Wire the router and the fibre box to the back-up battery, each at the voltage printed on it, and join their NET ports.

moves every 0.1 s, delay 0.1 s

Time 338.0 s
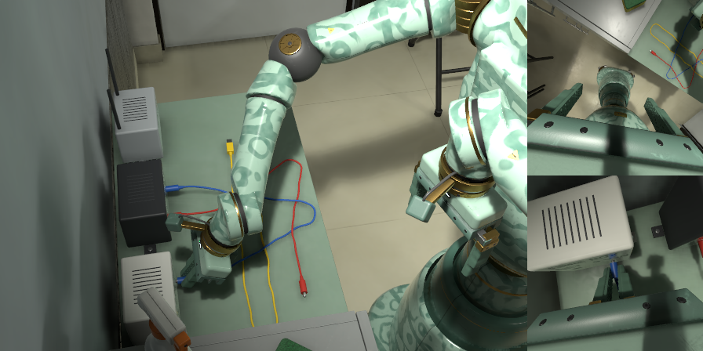C552 R462771397451587492483500599011e513693462 L560692368500600499454500589110e598637307

hold
R490500499500500501500
R492499499500500499500e500496496
R492499499500500499500
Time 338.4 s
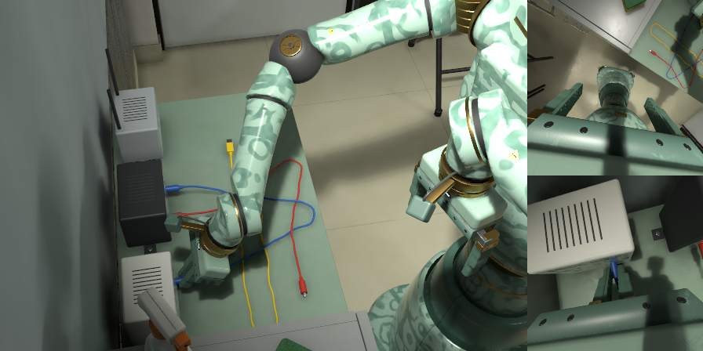C552 R461771397450586492483500599011e513693461 L561692368500600499454500589110e598637307

R492499499500500499500
hold
hold
R492499499499500502500
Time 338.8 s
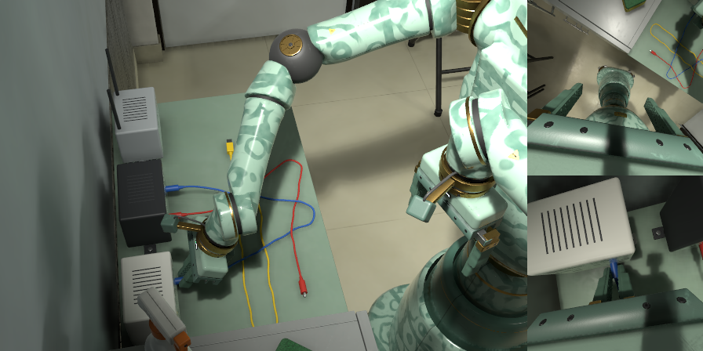C552 R461771397453588492483500599011e513692460 L561692368500600499454500589110e598637307

R492499499499500503500
hold
hold
R495499499
R498499500
